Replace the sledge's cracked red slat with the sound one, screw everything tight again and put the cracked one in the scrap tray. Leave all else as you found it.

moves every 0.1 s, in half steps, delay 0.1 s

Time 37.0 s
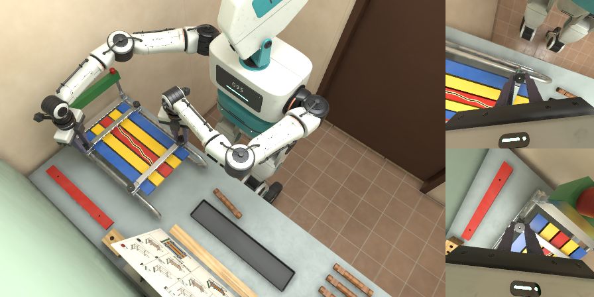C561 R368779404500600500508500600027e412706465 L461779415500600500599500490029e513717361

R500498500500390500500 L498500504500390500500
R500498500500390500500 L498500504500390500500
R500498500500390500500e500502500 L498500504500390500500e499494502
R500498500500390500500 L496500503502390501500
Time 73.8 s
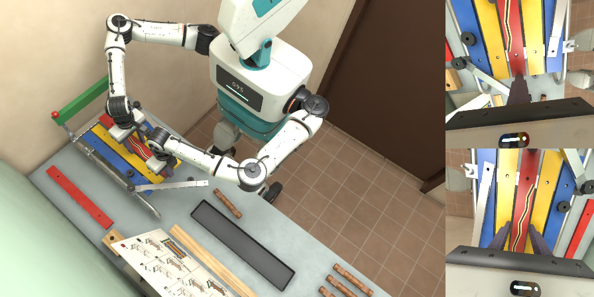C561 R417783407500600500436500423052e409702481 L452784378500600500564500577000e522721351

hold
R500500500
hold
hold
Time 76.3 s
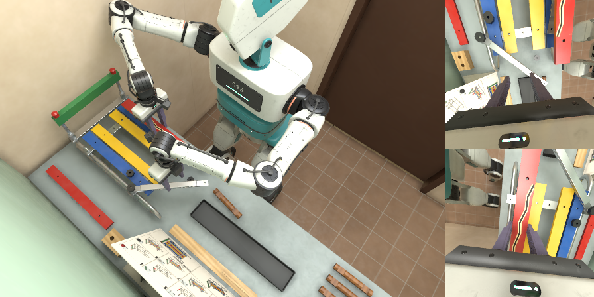C561 R441769418507600494436500423039e411697493 L459764363500600500563500578054e531711344

R502498496 L504500497 B500500495
R501500494 L505500496500498500500 B500500494
R502500492500498500500 L507500495 B500500493
R502500492 L507500495500498500500 B500500492
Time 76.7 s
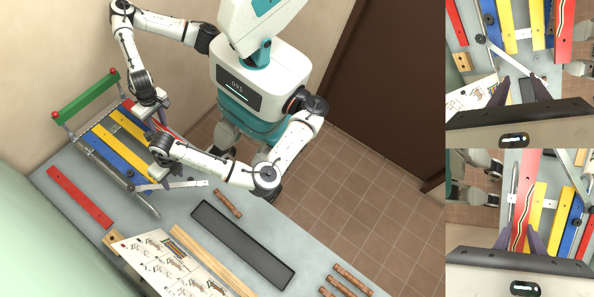C561 R440769419507600494435500424039e411697494 L459764363500600500564500577054e530712344

R505498491500498500500 L508500493500498500500 B500500491
R504498488500496500500 L512500491500496500500 B500500490
R504500488 L513500489500496500500 B500500489
R505500487500496500500 L513500489500496500500e511494492 B500500488
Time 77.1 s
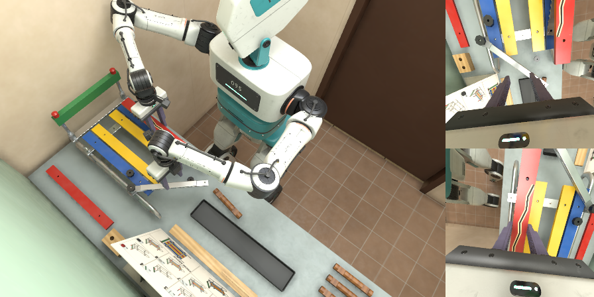C561 R440769420507600495435500424039e412697495 L458764364500600500564500577054e529712343

R506500485499496502500 L513500489500496500500 B500500486
R507498483500496500500 L516500488500496500500 B500500485
R507498483500494500500 L517502486501494498500 B500500485
R508500481500494500500 L518500483500494500500 B500500484
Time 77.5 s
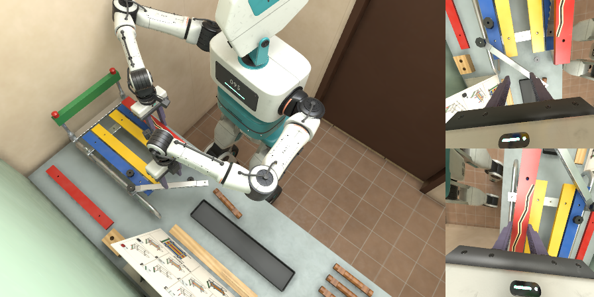C561 R440769420507600494434500425039e414696496 L457764364500600500565500576054e527711341

R509500480500494500500 L521500482500494500500 B500500483
R508500477500494500500 L523500483500494500500 B500500482
R508500477500494500500 L523500483500494500500 B500500481
R509498475498492499500e503492474 L522500480500492500500 B500500481
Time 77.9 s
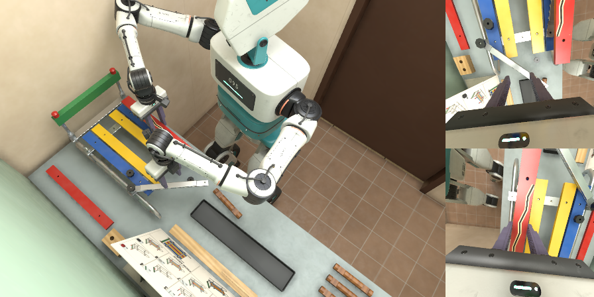C561 R439769421507600495434500425039e415696497 L457764365499600500566500576054e526712338

R511498476497492501500 L525500479501492498500 B500500480
R512500474499492502500 L525500479501492498500 B500500479
R510500473500492500500 L526500478500492500500 B500500478
R511498472500492500500 L527500476500492500500 B500500478
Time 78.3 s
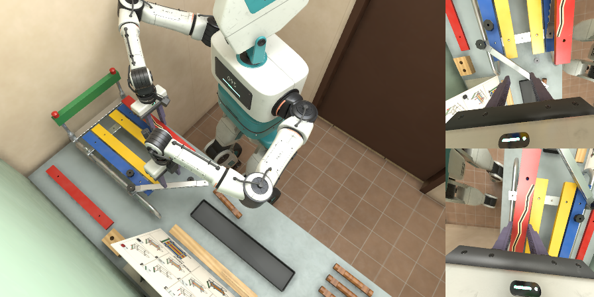C561 R439769422506600494434500425039e418694499 L456764365500600500566500575054e524713336

R512498470500492500500 L529500477500492500500 B500500478
R512500470500492500500 L530500478500492500500 B500500477
R512500470500492500500 L529500475500492500500 B500500476
R512500470500492500500 L529500475499490497500e532498483 B500500476
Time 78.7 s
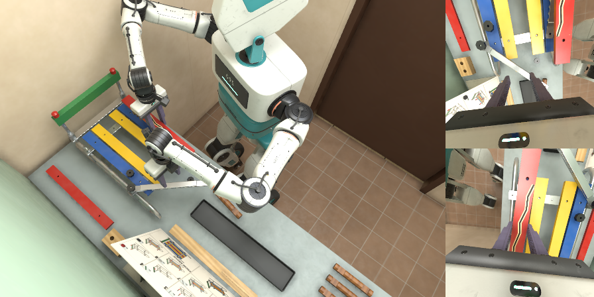C561 R439769422506600494433500425039e421694499 L456764366499600500566500575054e522713333

R513500468498490499500 L530500473499490497500e531492485 B500500476
R514500466498490499500e505496466 L530500473500490500500 B500500476
R511498467500490500500 L530500473500490500500 B500500476
R511498467499490502500 L530498473500490500500 B500500475
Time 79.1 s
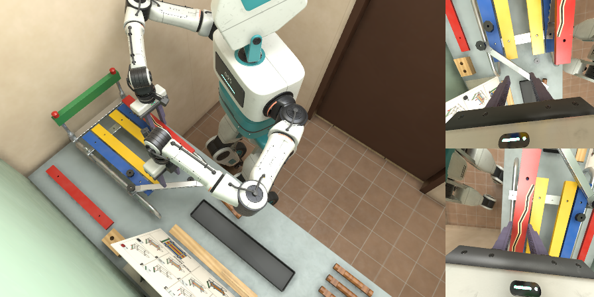C561 R439769422507600494433500426039e425694500 L456764366500600500566500575054e520713330

R514500466499490502500 L532500474500490500500 B500500475
R514500466500492500500 L532500474500492500500 B500500475
R514498466500490500500 L533500472501492498500 B500500476
R512498465500490500500 L531500472501490498500 B500500476
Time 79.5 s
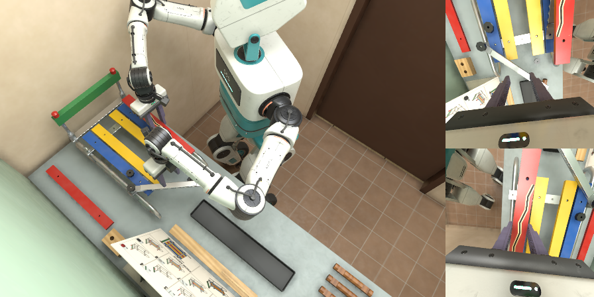C561 R439769422506600494433500426039e429694501 L456764366499600500566501575054e518714327

R512500465500490500500 L531500472500490500500 B500500475
R513500468500490500500 L533500472500490500500 B500500475
R513500468499490502500e506494467 L533500472500490500500 B500500476
R514498466499492502500 L531500472498490499500 B500500477
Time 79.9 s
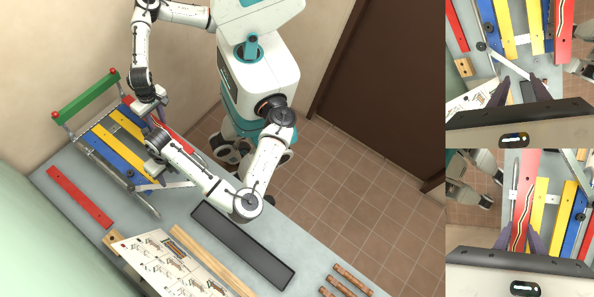C561 R439769422507600495433500426039e432695501 L456764366499600500567500575054e517714325

R514498466500492500500 L530500473499490497500 B500500477
R511500467498490499500 L530500473501490498500 B500500477
R510500469498490499500 L529500475500490500500 B500500477
R512498470500492500500 L531500476500492500500 B500500478
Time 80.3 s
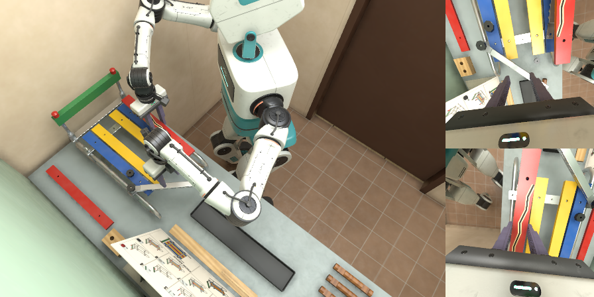C561 R439769422506600494433500426039e436695501 L456764366500600500566500575054e515715323

R512500470500492500500 L529500475500492500500 B500500479
R513500468500490500500 L528500474500492500500 B500500480
R512500470500490500500 L529500477500492500500 B500500480
R511498472499492502500 L528500479500492500500 B500500481
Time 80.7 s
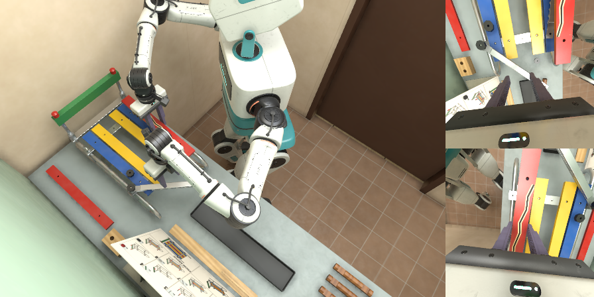C561 R439769422507600494434500425039e440696501 L456764365500600500566500575054e515716322

R510498473499494502500e507496474 L526500478500492500500 B500500481
R510500473500494500500e508494473 L526500478499492497500 B500500482
R509500475500492500500 L525500479499492497500 B500500483
R509500475500492500500 L522500480500492500500 B500500484
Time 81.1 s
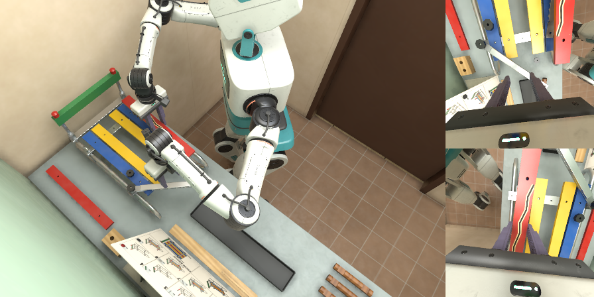C561 R439769421506600494434500425039e444696500 L457764365500600500566500575054e514716321

R511500476500494500500 L521500482500494500500 B500500485
R510498478500494500500 L521500482500494500500 B500500486
R507498479500494500500 L520500484500494500500 B500500487
R508500481500494500500 L519500485500494500500 B500500488
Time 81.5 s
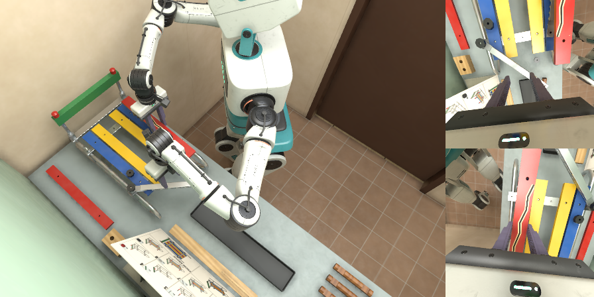C561 R440769421507600494434500425039e447697499 L457764365500600500565500576054e514716320

R507500483499494502500 L518500484500494500500 B500500489
R506500485499496502500 L515500485 B500500490
R506500485500496500500 L514500487500496500500 B500500491
R506500485500496500500 L515500490501496498500 B500500493
